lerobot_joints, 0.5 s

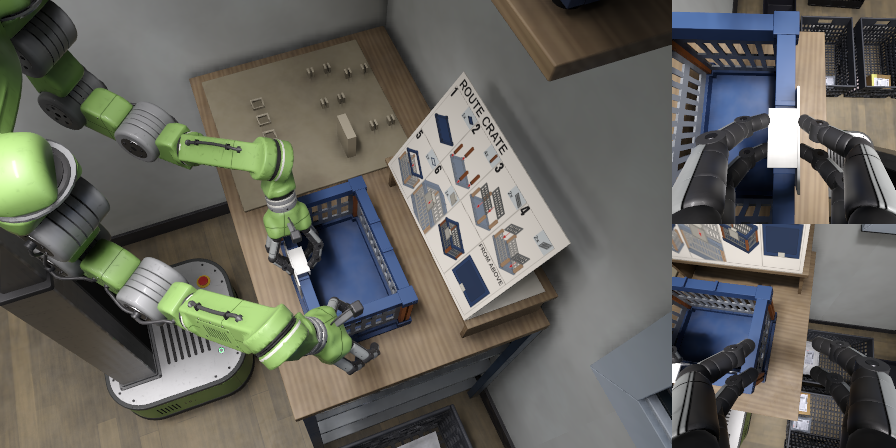R joints 47 -21 85 60 76 -131 92, 473 -453 253, 53 10 -84, 18 -98 0, 61, tips 18 -39 147, 18 38 146, -18 38 146, -18 -38 146. L joints -43 1 67 42 55 -111 83, 426 -237 164, 0 -44 -90, -100 0 0, 27, tips 18 21 146, 18 -22 146, -18 -22 146, -18 22 146. Torso joints 732. Base. Camera 352 -742 1268, 14 45 -88, 94 -33 -2
{"right_j1.pos": 47.2, "right_j2.pos": -20.8, "right_j3.pos": 85.3, "right_j4.pos": 60.2, "right_j5.pos": 75.6, "right_j6.pos": -130.7, "right_j7.pos": 92.0, "right_grip.pos": 48, "right_thumb_x.pos": 18.1, "right_thumb_y.pos": -38.5, "right_thumb_z.pos": 146.7, "right_index_x.pos": 18.4, "right_index_y.pos": 38.2, "right_index_z.pos": 146.4, "right_middle_x.pos": -18.4, "right_middle_y.pos": 37.9, "right_middle_z.pos": 146.2, "right_ring_x.pos": -18.4, "right_ring_y.pos": -38.3, "right_ring_z.pos": 146.2, "left_j1.pos": -43.2, "left_j2.pos": 0.8, "left_j3.pos": 67.0, "left_j4.pos": 42.2, "left_j5.pos": 54.7, "left_j6.pos": -111.1, "left_j7.pos": 83.0, "left_grip.pos": 22, "left_thumb_x.pos": 18.3, "left_thumb_y.pos": 21.3, "left_thumb_z.pos": 145.8, "left_index_x.pos": 18.4, "left_index_y.pos": -21.9, "left_index_z.pos": 145.8, "left_middle_x.pos": -18.4, "left_middle_y.pos": -21.6, "left_middle_z.pos": 145.7, "left_ring_x.pos": -18.4, "left_ring_y.pos": 21.6, "left_ring_z.pos": 145.5, "t1.pos": 732.4, "forward.pos": 0.0, "left.pos": 0.0, "turn_left.pos": 0.0}

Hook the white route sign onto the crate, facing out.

{"right_j1.pos": 47.2, "right_j2.pos": -20.8, "right_j3.pos": 85.3, "right_j4.pos": 60.1, "right_j5.pos": 75.6, "right_j6.pos": -130.7, "right_j7.pos": 91.9, "right_grip.pos": 48, "right_thumb_x.pos": 18.1, "right_thumb_y.pos": -38.8, "right_thumb_z.pos": 146.3, "right_index_x.pos": 18.4, "right_index_y.pos": 37.9, "right_index_z.pos": 146.4, "right_middle_x.pos": -18.4, "right_middle_y.pos": 37.6, "right_middle_z.pos": 146.2, "right_ring_x.pos": -18.4, "right_ring_y.pos": -38.8, "right_ring_z.pos": 146.3, "left_j1.pos": -43.3, "left_j2.pos": 0.5, "left_j3.pos": 65.5, "left_j4.pos": 42.5, "left_j5.pos": 53.6, "left_j6.pos": -109.0, "left_j7.pos": 81.6, "left_grip.pos": 10, "left_thumb_x.pos": 18.3, "left_thumb_y.pos": 5.3, "left_thumb_z.pos": 139.8, "left_index_x.pos": 18.4, "left_index_y.pos": 1.0, "left_index_z.pos": 136.8, "left_middle_x.pos": -18.4, "left_middle_y.pos": 0.5, "left_middle_z.pos": 137.3, "left_ring_x.pos": -18.4, "left_ring_y.pos": 0.0, "left_ring_z.pos": 137.6, "t1.pos": 732.4, "forward.pos": 0.0, "left.pos": -0.1, "turn_left.pos": 0.0}
